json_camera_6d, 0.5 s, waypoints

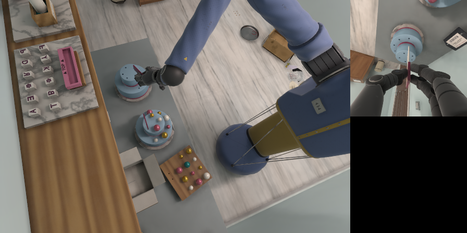R -177 -223 1011, -52 -20 83, -70 66 -28, 0, tips 0 -11 176, 15 11 177, -15 10 178. Base. Camera 1262, 7 -33 -94
{"arm": {"position": [-0.177, -0.223, 1.011], "rotation": [0.493, 0.725, 0.481, -0.699, 0.660, -0.278], "gripper": 0.000, "thumb": [0.000, -0.011, 0.176], "index": [0.015, 0.011, 0.177], "middle": [-0.015, 0.010, 0.178]}, "base": [0.000, 0.000, 0.000]}

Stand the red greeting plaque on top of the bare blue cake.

{"arm": {"position": [-0.286, -0.285, 1.080], "rotation": [0.502, 0.712, 0.491, -0.679, 0.676, -0.287], "gripper": 0.000, "thumb": [0.000, 0.019, 0.158], "index": [0.015, -0.013, 0.165], "middle": [-0.015, -0.014, 0.165]}, "base": [0.000, 0.000, 0.000]}
